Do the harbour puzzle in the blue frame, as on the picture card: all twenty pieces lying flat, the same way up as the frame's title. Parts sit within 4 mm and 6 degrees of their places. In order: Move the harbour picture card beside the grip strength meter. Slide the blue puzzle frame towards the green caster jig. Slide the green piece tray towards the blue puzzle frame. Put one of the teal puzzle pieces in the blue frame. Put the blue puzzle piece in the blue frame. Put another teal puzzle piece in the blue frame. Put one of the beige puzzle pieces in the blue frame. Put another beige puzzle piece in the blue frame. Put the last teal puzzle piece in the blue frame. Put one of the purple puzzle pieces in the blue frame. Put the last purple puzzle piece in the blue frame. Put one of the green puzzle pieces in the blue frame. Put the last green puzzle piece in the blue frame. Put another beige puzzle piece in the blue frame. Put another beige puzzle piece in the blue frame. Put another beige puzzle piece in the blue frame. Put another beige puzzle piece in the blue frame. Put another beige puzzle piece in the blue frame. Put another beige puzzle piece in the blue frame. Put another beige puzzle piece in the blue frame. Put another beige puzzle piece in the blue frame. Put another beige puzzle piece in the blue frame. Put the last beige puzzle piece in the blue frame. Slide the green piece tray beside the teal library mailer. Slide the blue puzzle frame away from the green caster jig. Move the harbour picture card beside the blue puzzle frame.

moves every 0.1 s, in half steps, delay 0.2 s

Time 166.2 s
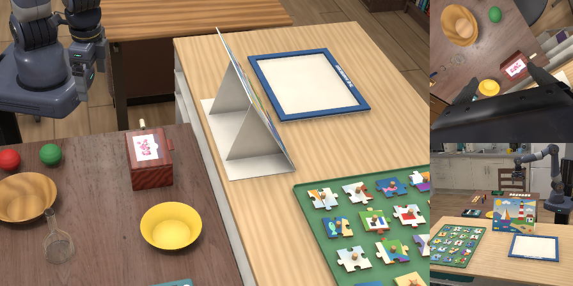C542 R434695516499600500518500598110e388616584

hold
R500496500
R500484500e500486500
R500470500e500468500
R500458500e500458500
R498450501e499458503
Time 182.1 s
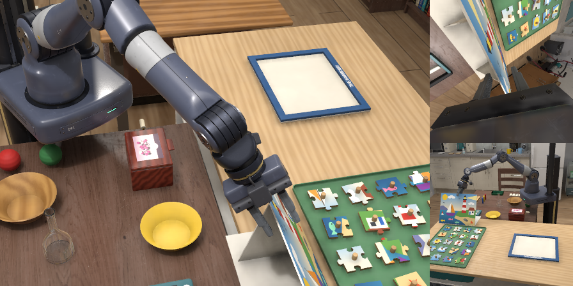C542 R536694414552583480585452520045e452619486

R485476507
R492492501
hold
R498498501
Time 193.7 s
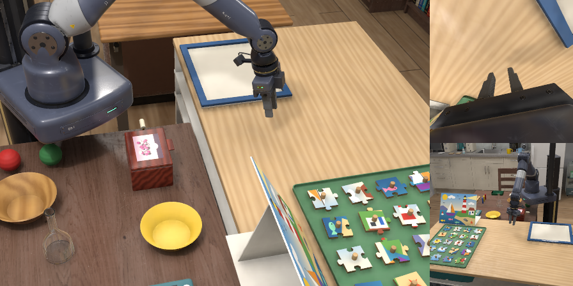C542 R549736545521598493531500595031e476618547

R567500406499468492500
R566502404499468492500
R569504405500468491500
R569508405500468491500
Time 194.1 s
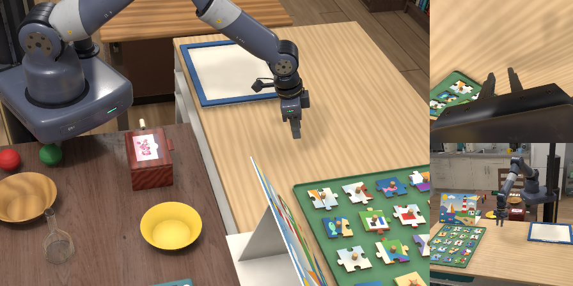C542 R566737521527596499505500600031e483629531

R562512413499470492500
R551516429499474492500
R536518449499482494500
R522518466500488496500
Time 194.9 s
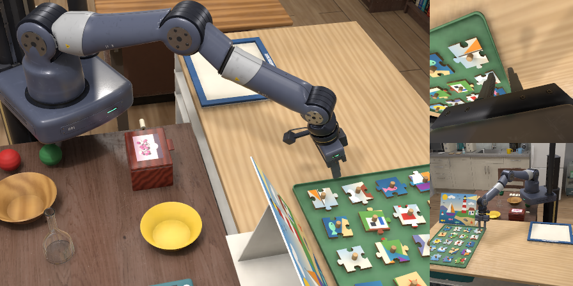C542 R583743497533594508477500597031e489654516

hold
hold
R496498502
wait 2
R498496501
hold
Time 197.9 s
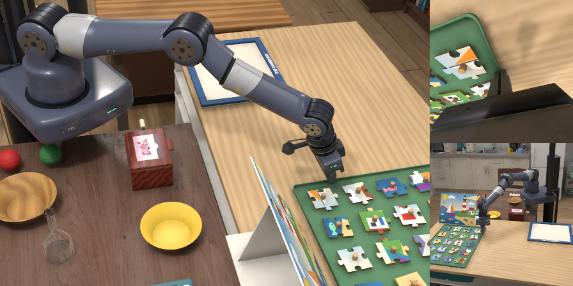C542 R583752499533594508476500597003e491660516

R481498561499498507500
R480498568
R480498568499496507500
R480498568499494507500
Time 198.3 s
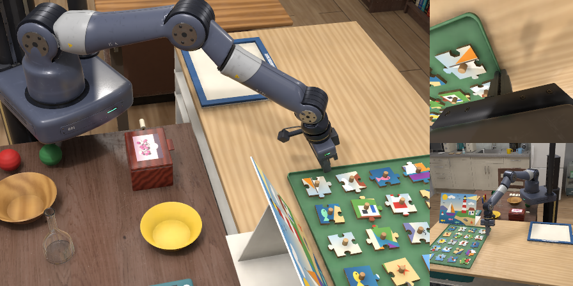C542 R581752510531595507478500598003e491654522

R480498568499494507500
R480498568499496507500
R480498568499496507500
R482498567499496507500
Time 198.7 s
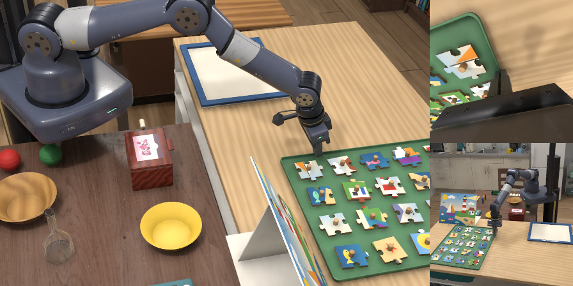C542 R578752525528596506477500597003e491649530

R482498567499496507500
R481498565499496507500
R481498565499496507500
R481498565499496507500
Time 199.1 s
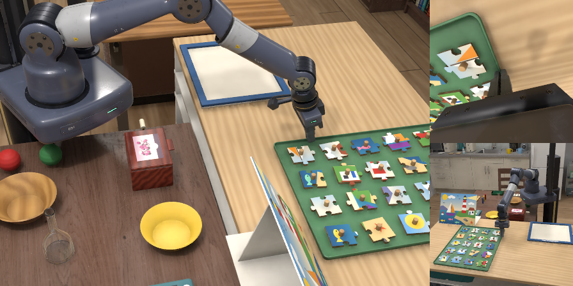C542 R574752542524597505477500597003e491646540

R480498568499496507500
R482498567
R482498567499496507500
R479498566499496507500
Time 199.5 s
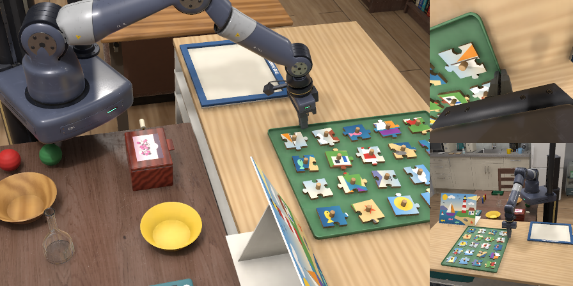C542 R571752556521598504478500597003e490645548

R477498565499496507500
R471498561499496507500
R465498558499498507500
R453498546499498507500
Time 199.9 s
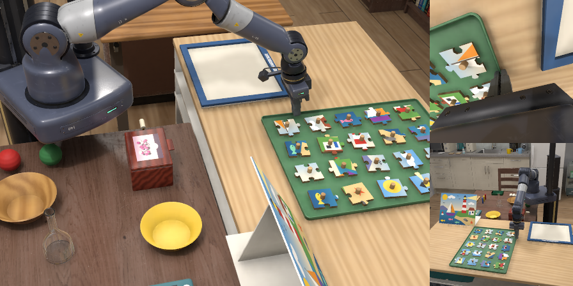C542 R567752570517599503477500597003e489644556

R440498523499498507500
R430498505499498507500
R430498495499500507500
R432498489500502509500
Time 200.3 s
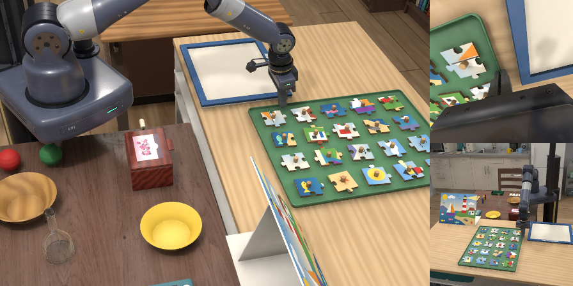C542 R557752577514599503475501597003e486639560

R430498486498504510500
R431498483497504508500
R431498483499504507500
R431498483499504507500
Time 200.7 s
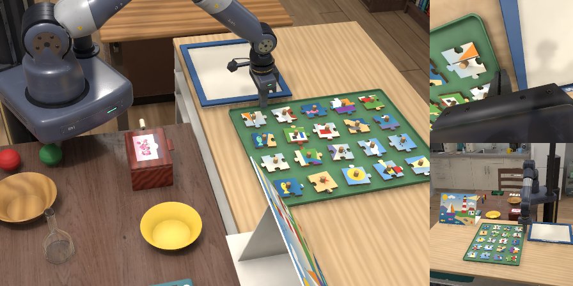C542 R543752575510599502475500597003e482631560

R431498483497504508500
R431498483497504508500
R431498483499504507500
R432498485499502507500
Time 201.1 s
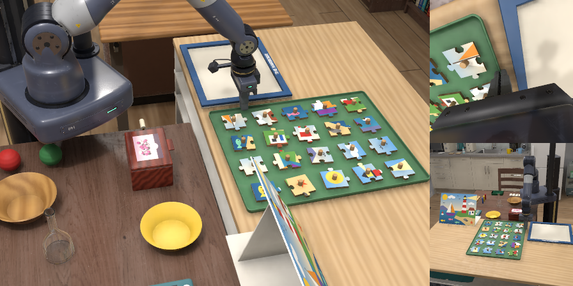C542 R526752571507600501475500597003e477622559

R432498485497502508500
R436498485497504508500
R444498488499504507500
R456498489
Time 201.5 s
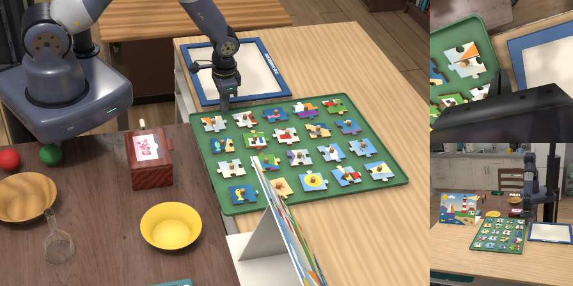C542 R512752568503600501475500597003e473617559

R468498492498502505500
R480498496
hold
hold
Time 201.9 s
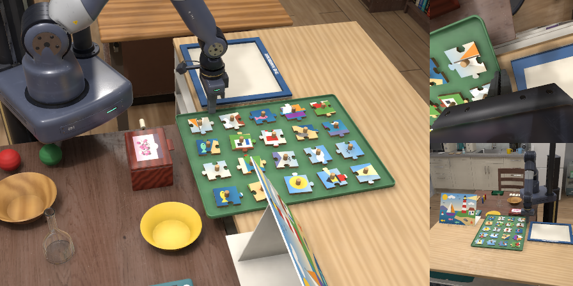C542 R505752566501600500475500597003e472615558

hold
R497498499501504502527
hold
hold
hold
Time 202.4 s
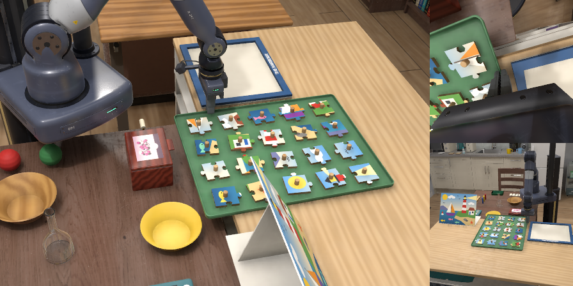C542 R505752566500600500476500597009e472615558

R499500498
hold
R499490498
R500476500
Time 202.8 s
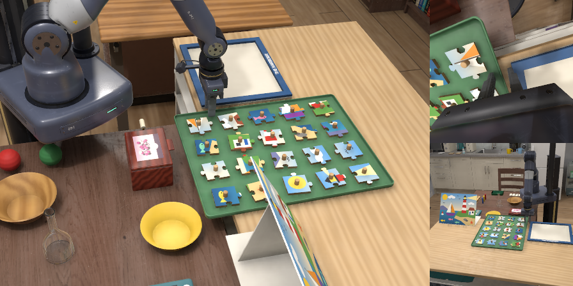C542 R505752566500600500476500597030e472615558

R499462494
R501450482500502500500
R502452462500506500500
R506466440500512500500
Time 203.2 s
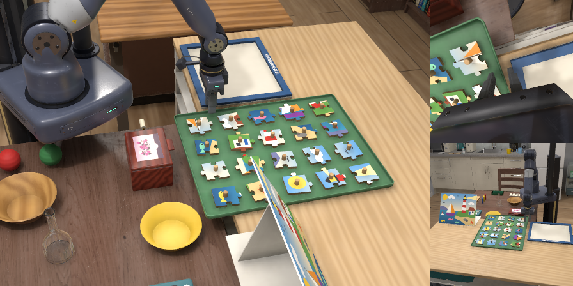C542 R505746565500600500477500597030e467610556

R510480419500516500500
R514486399500520500500
R513490389498520501500
R514494386498522501500
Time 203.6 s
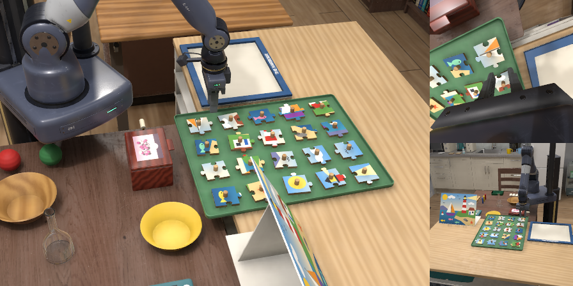C542 R507739551500600501486500599030e465606545

R514498386500522500500
R514498384499522498500
R513500387497522499500
R513502389498522501500
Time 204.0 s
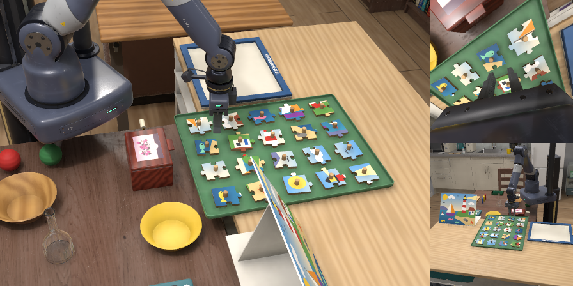C542 R510738529500600501501499600030e466607534

R515506388500520500500
R513508387499520498500
R511512398497520499500
R510516414498518501500
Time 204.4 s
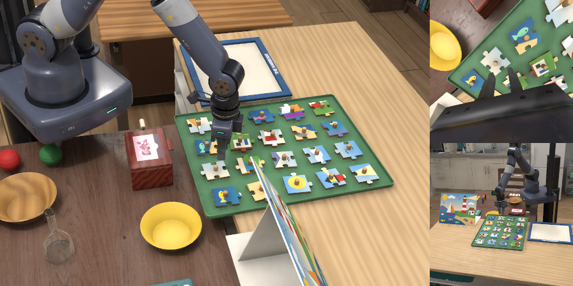C542 R513739504500600501517499598030e466611520

R508520435500512500500
R503520459499508498500
R501514478
hold
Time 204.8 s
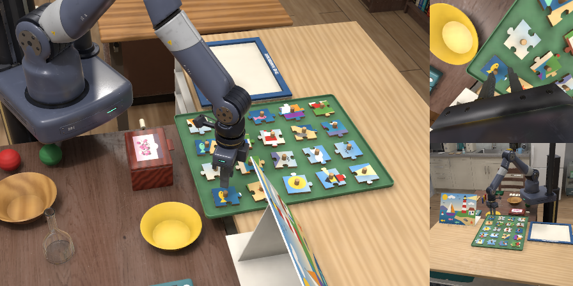C542 R515743483500600501531499595030e468619507

hold
hold
R495510498
R492522497
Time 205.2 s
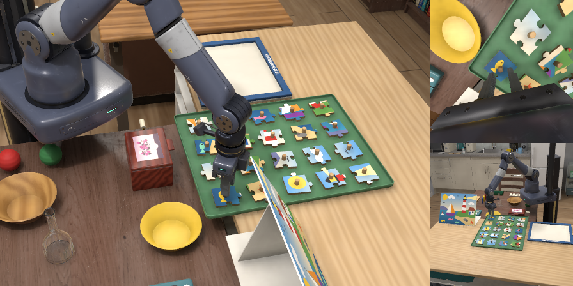C542 R516745482500600500531500595030e469620507

R493524499
R496518500
R498510501
R498506501
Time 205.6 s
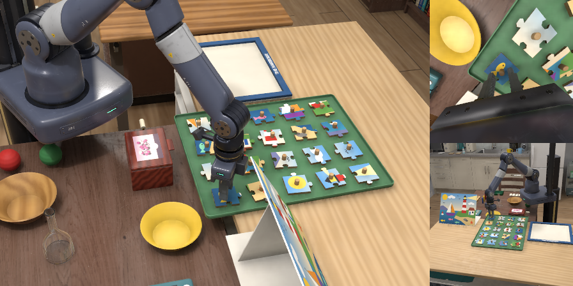C542 R515749481500600500531500595030e470622506

hold
hold
hold
R497498499500500500470
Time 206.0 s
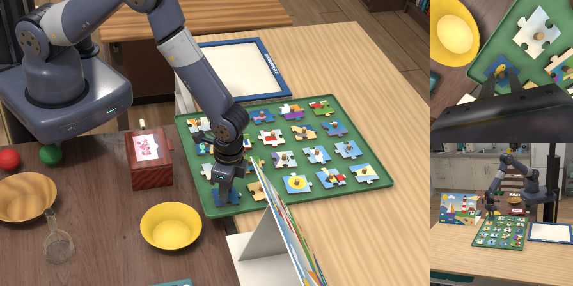C542 R515751481500600500531500595030e471623505

hold
hold
hold
hold
hold
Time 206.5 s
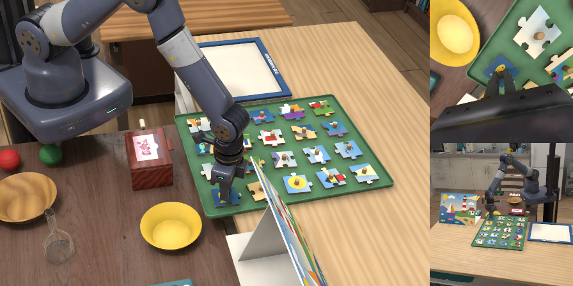C542 R515751481500600500531500595011e471623505

R498490501
R498476501
R499460507500496500500
R502448514500490500500
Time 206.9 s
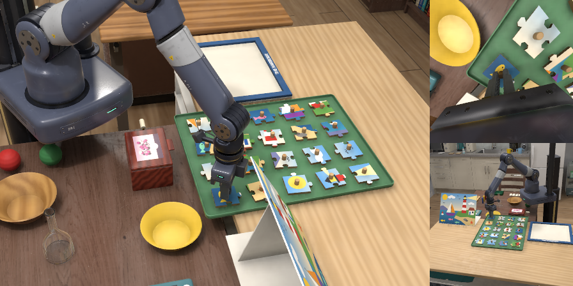C542 R515749481500600500531500595011e470623505

R506450528500480500500
R511462543500466500500
R516476559500454500500
R519486572500444500500
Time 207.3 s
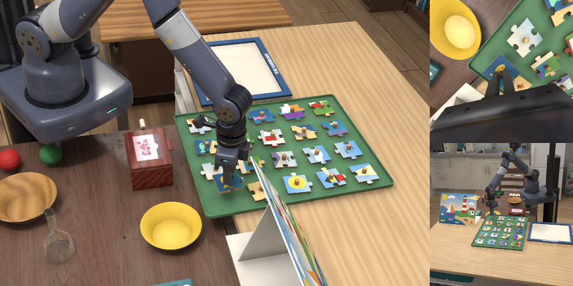C542 R517739487500600500516500599011e467615511

R524490582500436500500
R524492583500434500500
R522494582500436500500
R522496582502436499500
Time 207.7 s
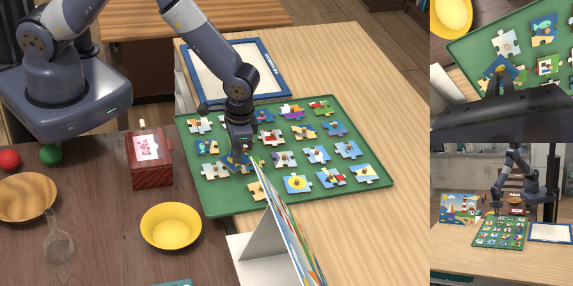C542 R522736504500600499470500595011e469613521

R522498582502436499500
R524498582500436500500
R524498582500436500500
R523498584502434499500
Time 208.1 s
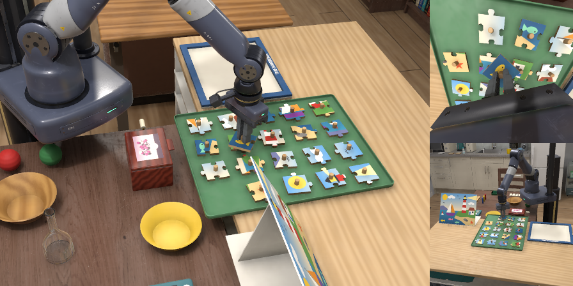C542 R527736520500600500433500574011e471613529

R524498582502436499500
R524498582500436500500
R522498582500436500500
R522498582502436499500
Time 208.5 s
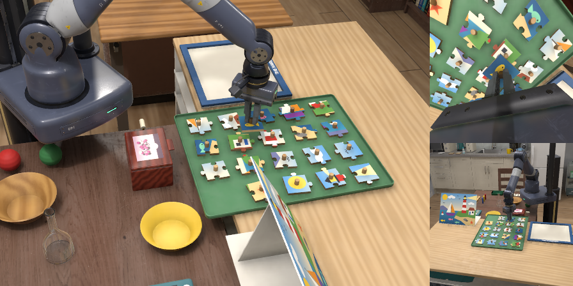C542 R533736538500600500405500533011e474615539

R524498582502436499500
R524498582501436497500
R524498583499434498500
R524500582500434500500
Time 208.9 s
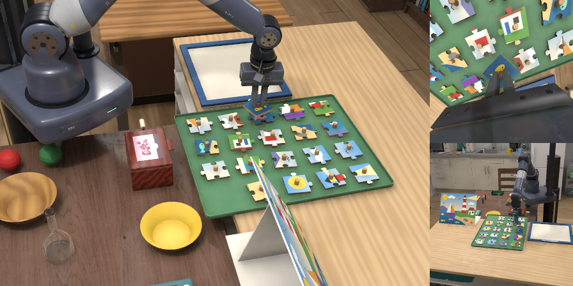C542 R539736559500600500403500477011e477620551

R522502582502436499500
R522502582502436499500
R524504582500436500500
R524510583500434500500
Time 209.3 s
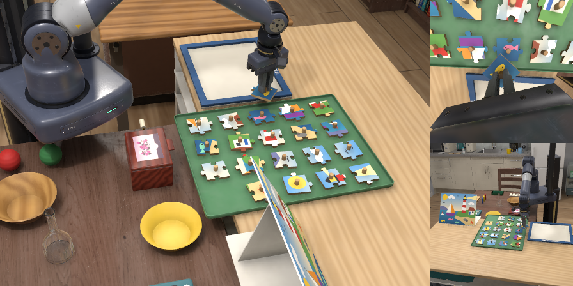C542 R545736577500600500425500434011e479626561

R521514576502440499500
R517516562502450499500
R513518544502464499500
R508518527501478497500
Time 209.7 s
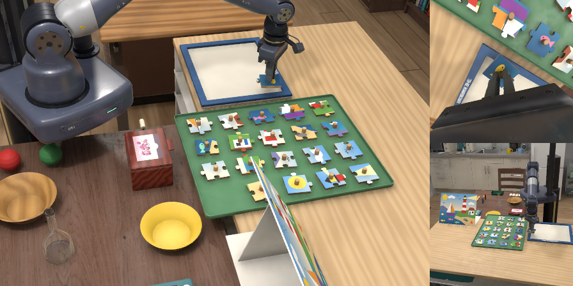C542 R550739592499600500458500409011e482634568

R501512513499488498500
R501506506500494500500
hold
hold
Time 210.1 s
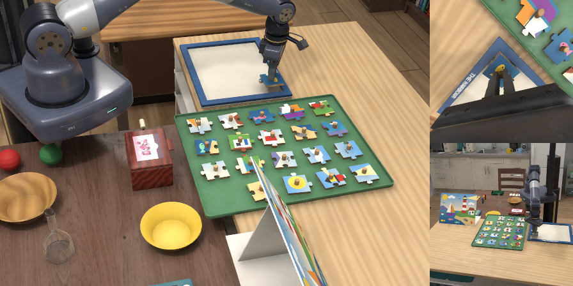C542 R552743598500600500473500404011e483640572

R497498499
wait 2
R497510499
R497522499500502500500
R497522499
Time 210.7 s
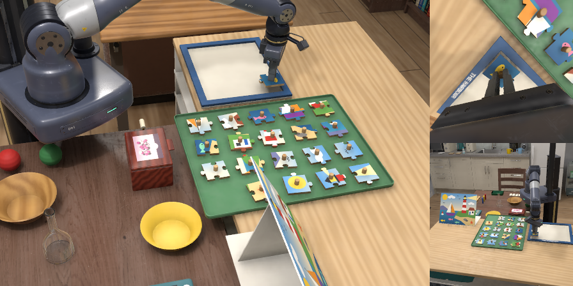C542 R552743598500600500473500404011e483641572

R497512499
R497510499
R497508499
R499508498
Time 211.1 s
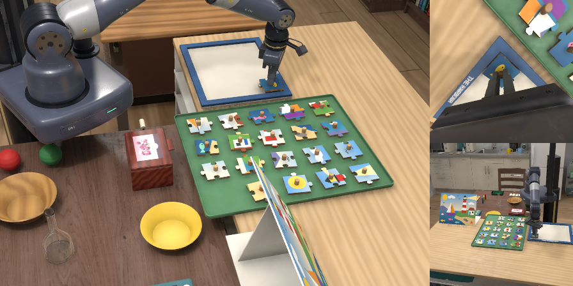C542 R551748598500600500472500404011e484644572

R499508498
R498506501
hold
hold
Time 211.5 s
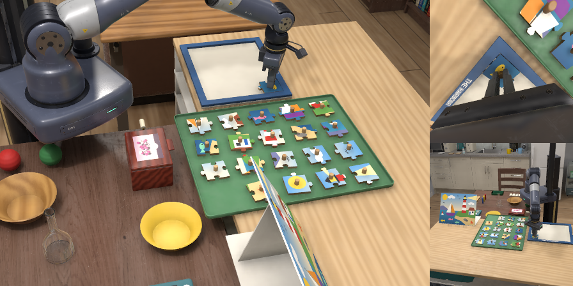C542 R552750598500600500472500404011e485645572

R497500499
R497500499500500500519
hold
hold
hold
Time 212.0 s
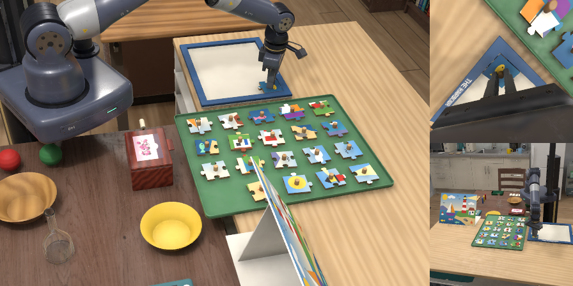C542 R551750598499600500472499404019e485645573

R499494498
R499482498
R498468496
R494460487
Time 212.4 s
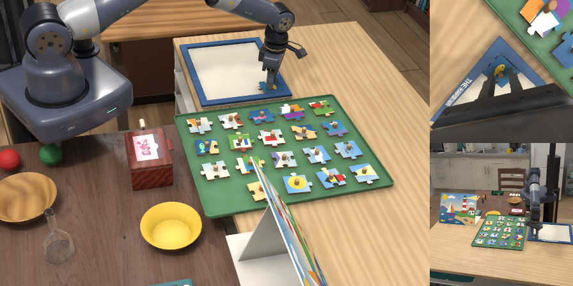C542 R551748598500600500472500404030e484644572

R491460471
R488468448502498499500
R480482426500494500500
R473494402500494500500
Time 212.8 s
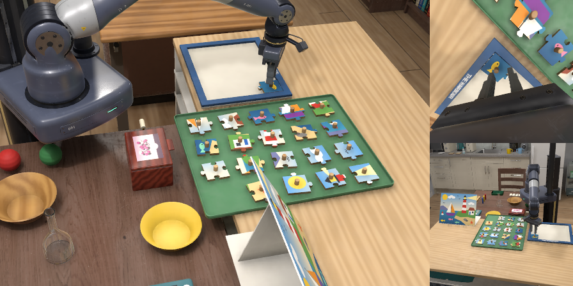C542 R550741592500600500473500404030e482636568

R472502390500494500500
R474510400500494500500
R478516418
R484518446497496499500
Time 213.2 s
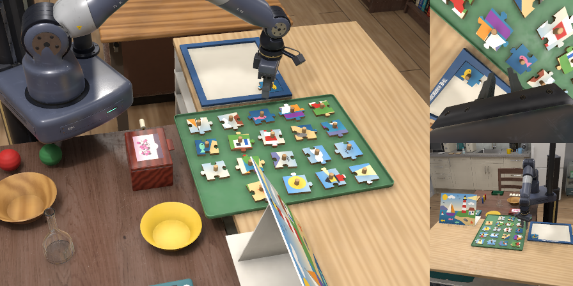C542 R544741570500600501477501403030e481627557

R490516467
R495510485
hold
R497498499
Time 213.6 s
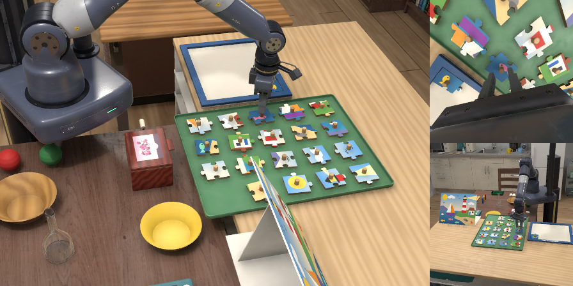C542 R542745561500600500479500402030e481627553

hold
R498500501
R496510502
R495520504
R497522503
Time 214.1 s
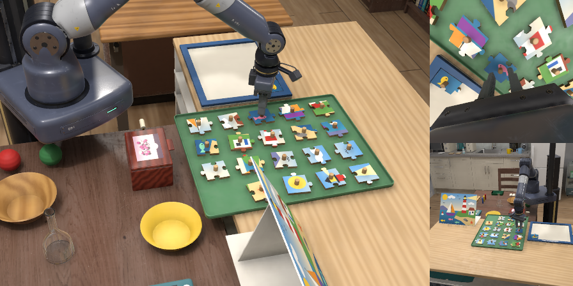C542 R542746561500600499479499402030e482627553

R498518501
R497512499
R497506499
hold
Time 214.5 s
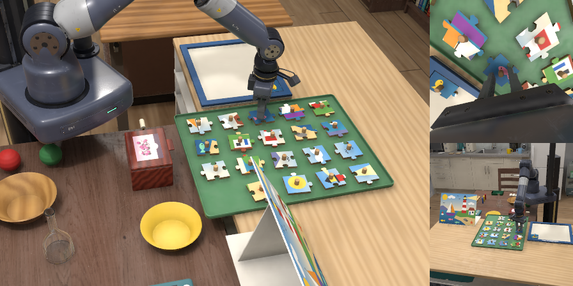C542 R542750562500600499479499402030e483630554

hold
hold
R500498500502500499470
hold
R497498499500500500500
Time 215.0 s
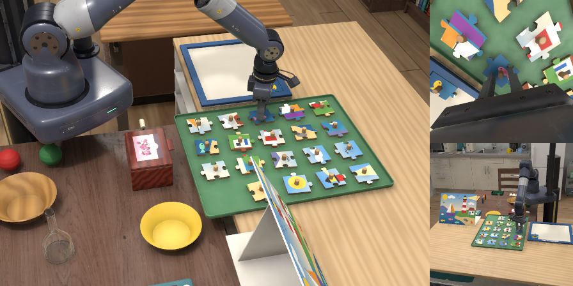C542 R542750562500600500479500402030e483630553

hold
hold
hold
R498490501
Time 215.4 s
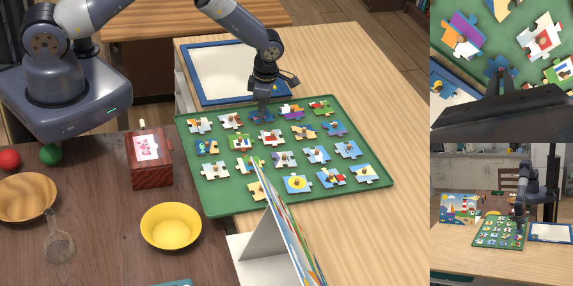C542 R542750562500600500479500402011e483630553

R498476501
R499460503500504500500
R498448510500510500500
R499450522500520500500
R501464537500532500500
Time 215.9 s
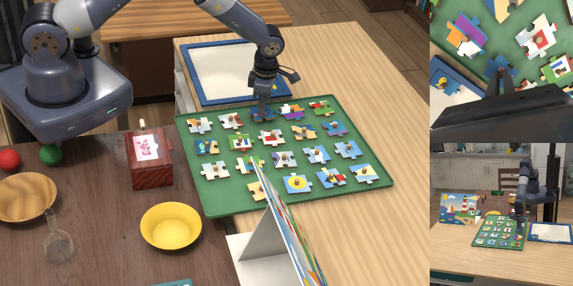C542 R542744562500600500477500403011e480626554

R504476549501544502500
R505484559501556502500
R505490566500562500500
R505494570500562500500
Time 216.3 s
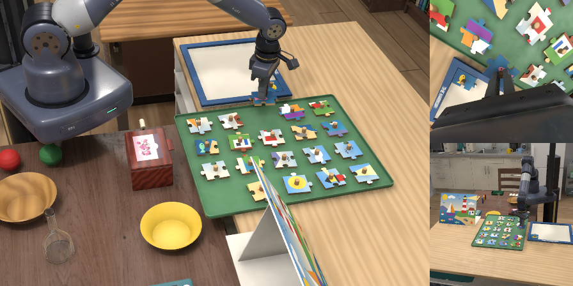C542 R543738570500600500456500410011e479624557

R504496568500562500500
R504498568502564499500
R504500568502564499500
R506502567500562500500
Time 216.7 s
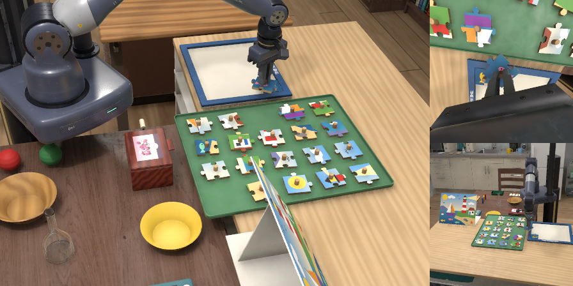C542 R545736587500600500416500445011e479628567

R504504568500564500500
R504508568502564499500
R506512561502558499500
R503516551500548500500
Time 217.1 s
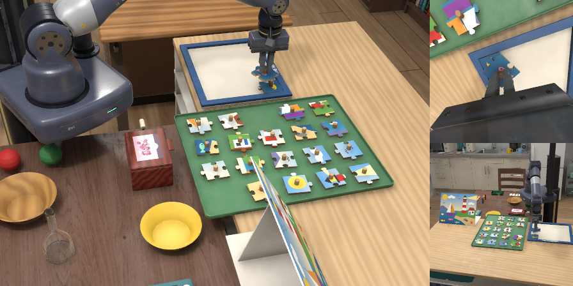C542 R546737602500600500400500491011e479635575

R501518537500534500500
R501518522502522499500
R500512509502512499500
R500506504500506500500
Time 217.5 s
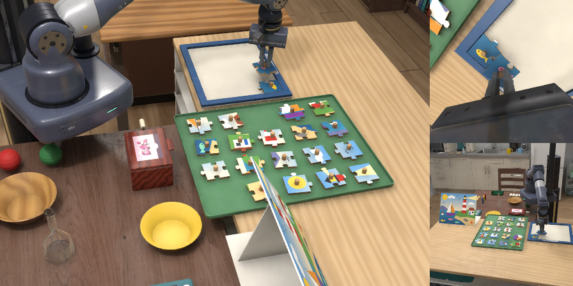C542 R547741612500600500403500523011e480642579

R499502503
hold
hold
hold
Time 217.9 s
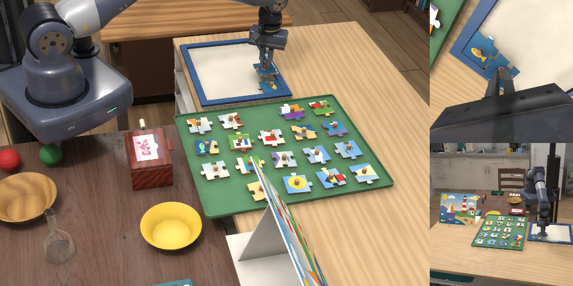C542 R548743613500600500404500527011e481643580

hold
R499500498
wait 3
R501510497
R504522494500502500500
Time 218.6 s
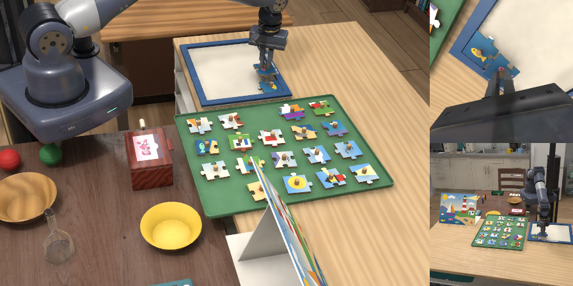C542 R548743613500600500404500527011e481643580

R502520495
R499512498
R498508501
R500508500
